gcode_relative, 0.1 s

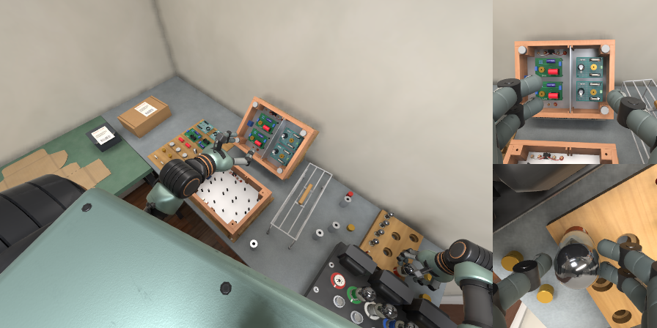R 443 -441 895, 0 0 -100, 69 72 0, 41, tips 0 -30 145, 12 29 147, -12 29 146. L 472 219 1193, 90 -20 -38, -25 -96 -10, 59, tips 0 39 146, 12 -37 147, -12 -37 147. Base. Camera 116 30 1681, 50 24 -83, 43 -90 0

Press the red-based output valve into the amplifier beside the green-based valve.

T1 G91 G1 X0.0 Y0.0 Z0.0 A0.0 B0.0 C0.0 S33.6
T1 M100 (thumb) 0.0 1.0 0.0
T1 M100 (index) 0.0 -1.2 0.0
T2 G91 G1 X0.0 Y0.0 Z0.0 A0.0 B0.0 C0.0 S59.5
